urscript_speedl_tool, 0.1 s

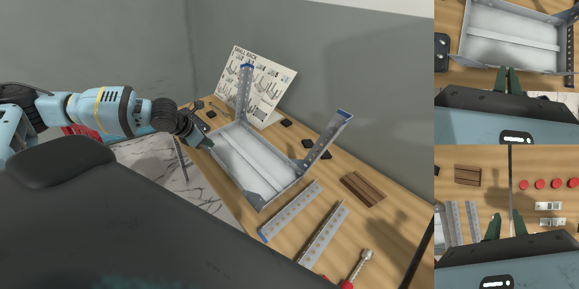R 532 339 25, 24 94 24, 72 -1 -69, 26. L -27 440 394, 55 80 23, 48 -8 -87, 6. Base. Head 28 49. Camera 575, 0 75 66, 100 0 0

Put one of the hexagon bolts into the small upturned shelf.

speedl(in_tool([0.000, 0.000, 0.000, 0.00, 0.00, 0.00]), a=5) # right
rq_move(195) # right
speedl(in_tool([0.020, 0.114, 0.142, 0.01, 0.09, 0.28]), a=5) # left
rq_move(255) # left
set_base([0.000, 0.000, 0.00])
set_head([0.00, 0.00])
